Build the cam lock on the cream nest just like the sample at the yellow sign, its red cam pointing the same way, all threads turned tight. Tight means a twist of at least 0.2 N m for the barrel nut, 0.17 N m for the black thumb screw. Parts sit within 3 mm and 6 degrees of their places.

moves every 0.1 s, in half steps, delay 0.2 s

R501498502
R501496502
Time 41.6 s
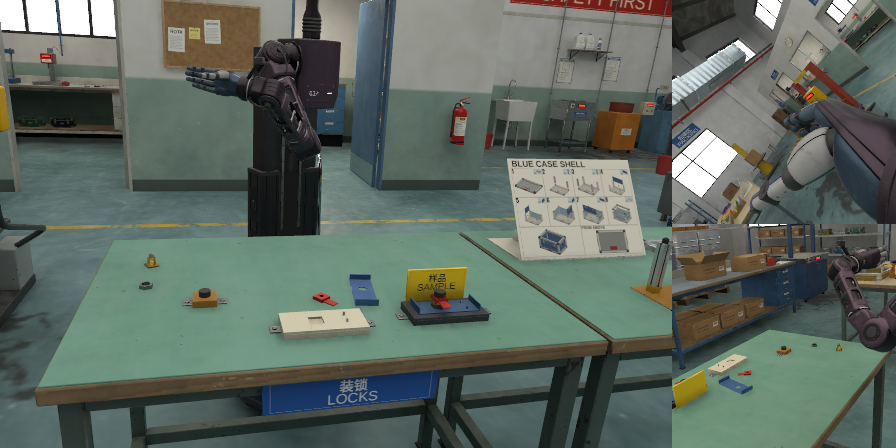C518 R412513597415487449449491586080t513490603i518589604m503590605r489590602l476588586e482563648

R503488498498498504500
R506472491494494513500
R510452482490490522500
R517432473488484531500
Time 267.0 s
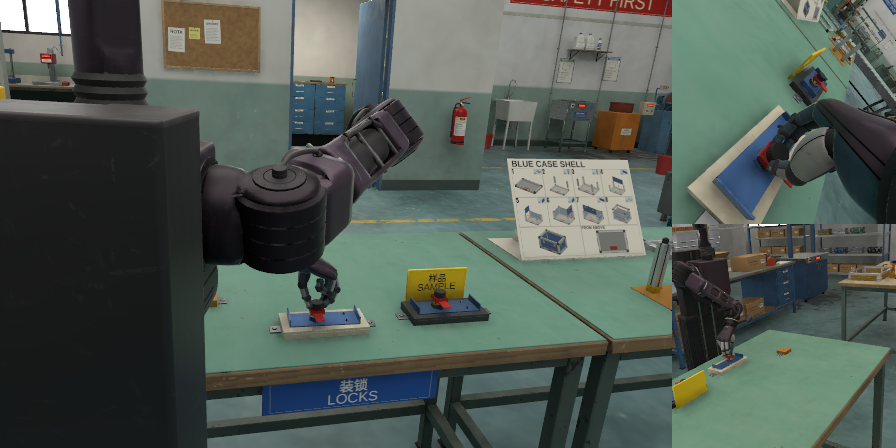C518 R498614480500600500593500537017t510525604i520553605m506555605r492536547l482535543e522527448

hold
Rt511530487
Rt509526489i498487495m499487494
Rt504511497i499495499m499494498
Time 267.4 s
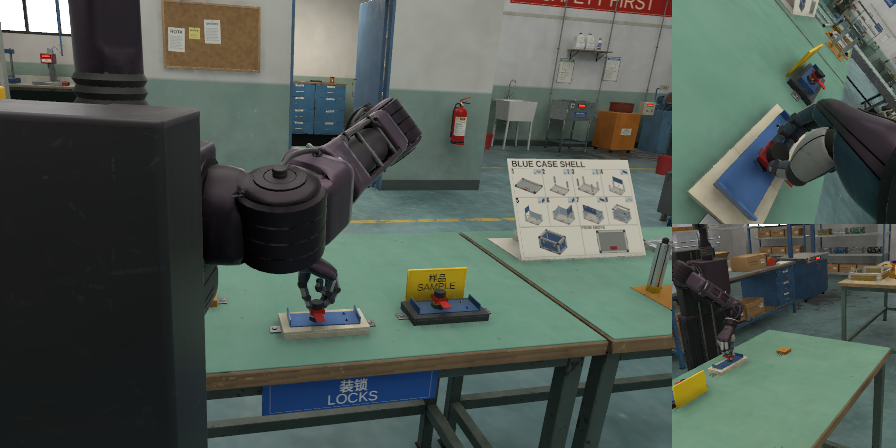C518 R498614480500600500593500536017t511524604i520553605m506554605r492536547l482535543e522527448

Rt500499500i500501500m500501500
Rt500497500i500503500m500503500
Rt500496500i500505500m500505500
R498498497t501493500i499508500m500507500r500500502l500499501
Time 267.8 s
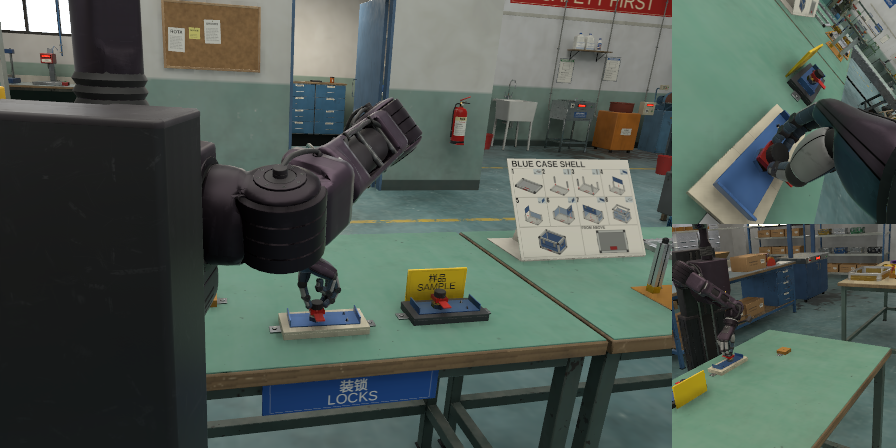C518 R498614480500600500593500536021t510522604i520555605m506556605r492536547l482535543e522527448

Rt502495500i499506500m500504500r500499503l501498503
Rt502497500i500503500l500499504
Rt502500500r500499505l500499503
R497498499500496500500m499500500
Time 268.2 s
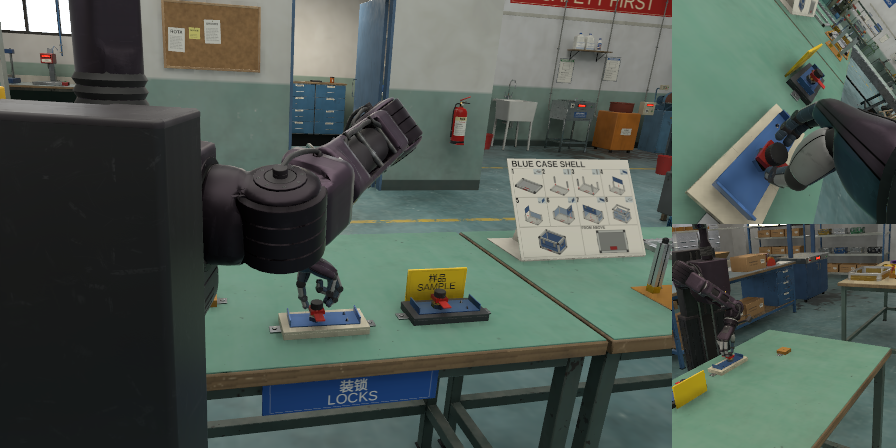C518 R498614479500600500593500536033t512516604i520561605m506562605r492535550l482533546e522527448

R497496499500492500500r500499504l500500501e493484500
R499496498500480500500l500500501
R499496498500464500500l500500501
R499500498500444500500r500500501l500500501
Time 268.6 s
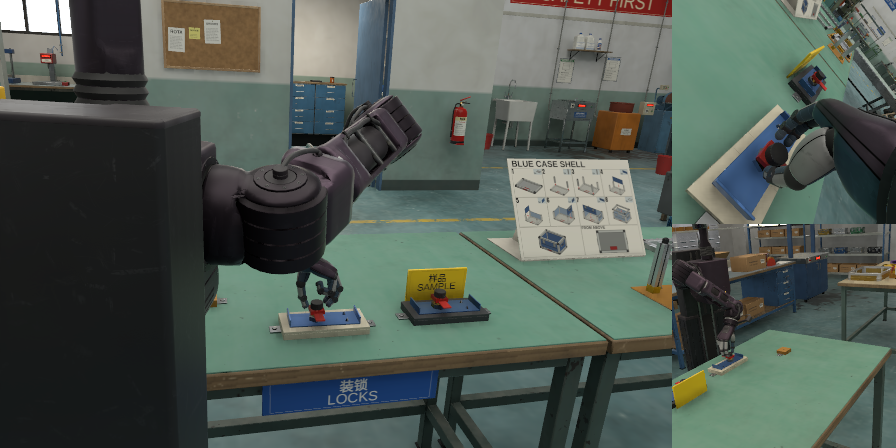C518 R498613479500600500591500541032t513517604i520561605m505562605r492534554l482533548e521524448

R499500498500426500500l500500502
R498500497500416500500e571514459
R498500497500414500500e590536445
R499500498500438500500e574538452
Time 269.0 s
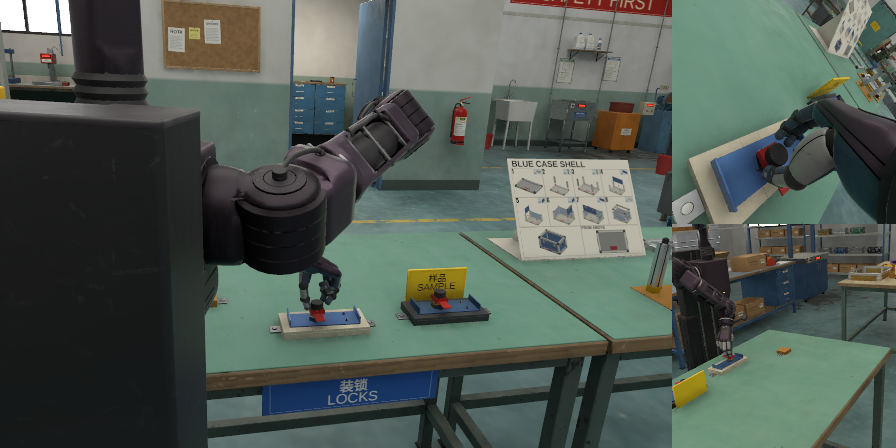C518 R498613479501600500564500577032t513517604i520561605m505562605r492534555l482533550e529524443

R499500498502468499500
hold
hold
hold
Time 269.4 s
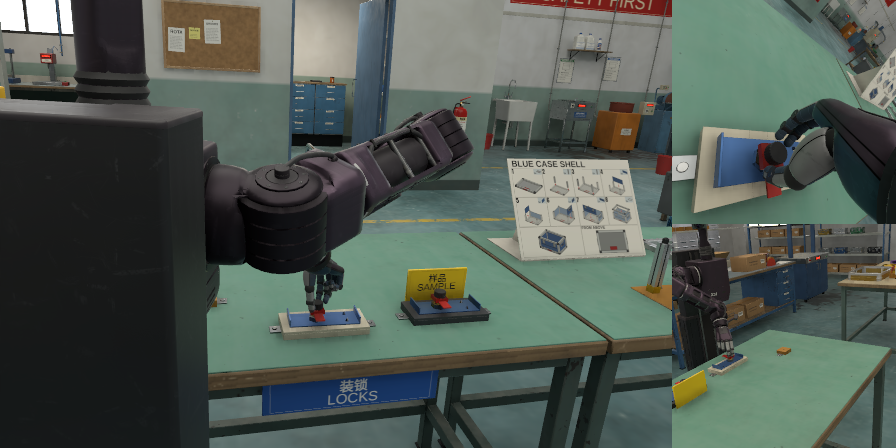C518 R498614479501600500540499592032t513517604i520561605m505562605r492534555l482533550e538529438

hold
hold
R502498499
hold
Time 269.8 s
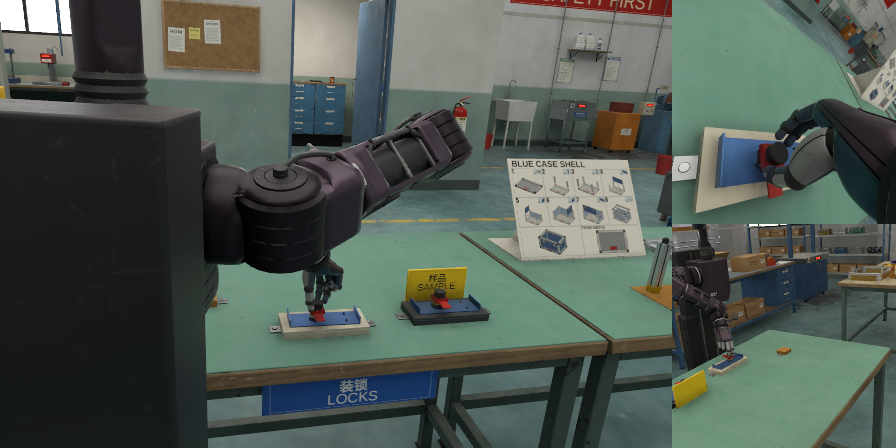C518 R498614479501600500540499592032t513517604i520561605m505562605r492534555l482533550e539529438

R502500499
hold
hold
R497498499
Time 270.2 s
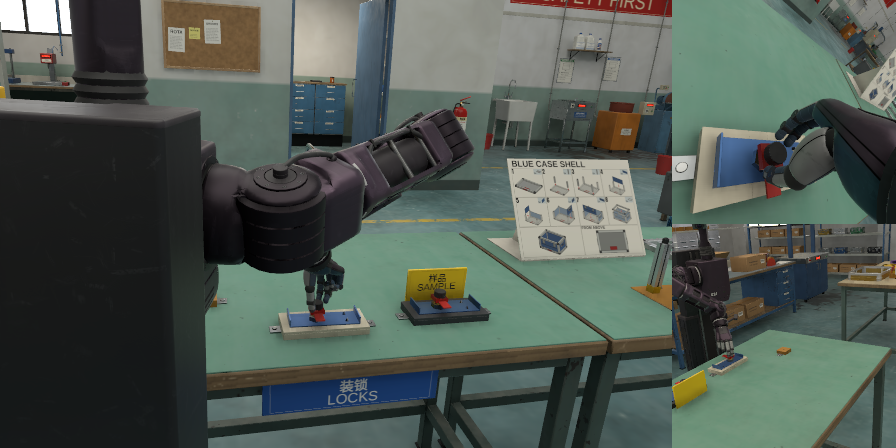C518 R499614479501600500540499591032t513517604i520561605m505562605r492534555l482533550e539529437

Rt500509500i500491500m500491500
Rt500505500i499498500m500498500
Rt500501500i500498500m500498500
Rt500499500i500495500m500495500
Ri500495500m500495500
Ri500495500m500495500
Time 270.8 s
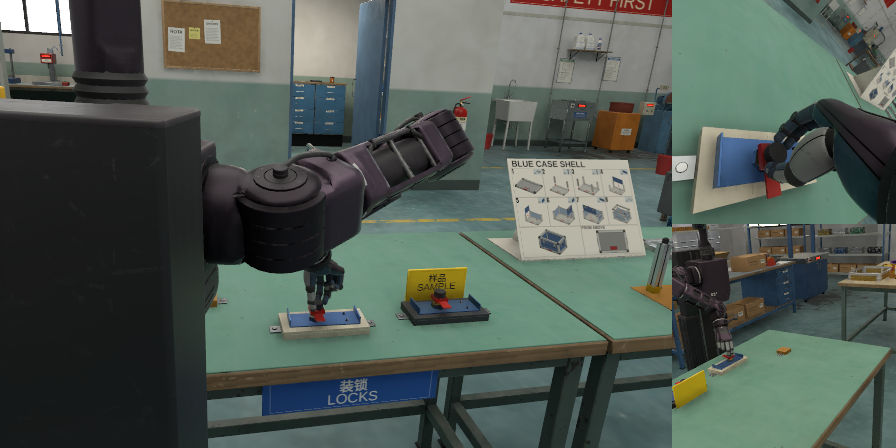C518 R499614479501600500540499591025t513520604i520558605m505558605r492534555l482533550e539529437

Rt500507499i499496499m500498499
Rt501517495i499492497m500493496r500500498l501500498
Rt502523492i498489496m500490495
Ri498489496r500500497
R499498498500506500500t502520493i498488496l500500498
